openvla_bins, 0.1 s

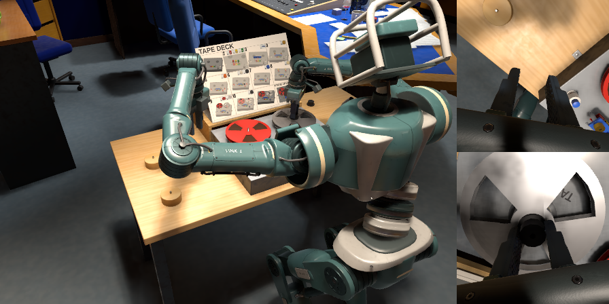R 267 -156 1430, 2 81 59, -41 54 -73, 29. L -104 -76 1104, 2 81 59, 55 -50 67, 32. Base. Camera 838, -2 -81 -59

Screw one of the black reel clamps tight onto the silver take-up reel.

128 128 128 128 161 152 0 128 128 128 128 128 128 74 128 128 128
